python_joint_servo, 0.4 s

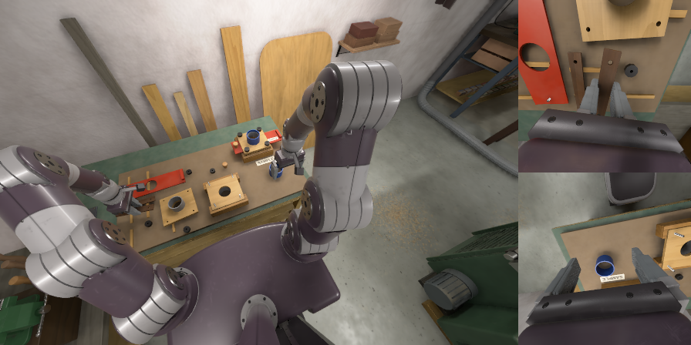R joints 17 2 18 128 0 32 -17, 316 -266 1032, 0 0 -100, 0 100 0, 94. L joints 23 38 14 99 0 29 57, 436 351 924, 0 0 -100, -99 16 0, 25. Torso joints 750. Base. Camera 7 -25 1613, 50 -20 -84, -37 -93 0
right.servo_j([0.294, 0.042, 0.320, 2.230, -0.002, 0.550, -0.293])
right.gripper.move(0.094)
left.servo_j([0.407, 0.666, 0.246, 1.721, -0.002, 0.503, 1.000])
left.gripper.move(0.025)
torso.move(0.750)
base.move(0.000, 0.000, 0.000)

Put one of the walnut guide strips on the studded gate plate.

right.servo_j([0.294, 0.043, 0.320, 2.229, -0.002, 0.551, -0.293])
left.servo_j([0.207, 0.478, 0.294, 1.922, -0.001, 0.444, 1.243])
left.gripper.move(0.000)
